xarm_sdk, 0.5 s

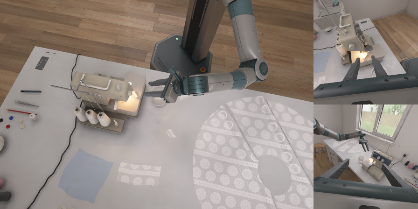R 509 -83 411, 12 93 -35, 99 -11 5, 128. L 591 418 209, 44 -59 -67, -81 -59 -1, 45. Camera 796 777 1023, -22 -31 -92, -84 53 2
right.set_servo_cartesian([509.1, -83.3, 411.3, 172.0, -69.6, 91.4])
right.set_gripper_position(850)
left.set_servo_cartesian([590.6, 418.2, 208.7, -179.1, -47.9, -54.5])
left.set_gripper_position(302)

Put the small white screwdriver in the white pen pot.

right.set_servo_cartesian([509.3, -83.6, 411.4, 171.8, -69.7, 91.6])
left.set_servo_cartesian([624.5, 385.3, 137.0, -179.6, -44.0, -62.7])
left.set_gripper_position(282)
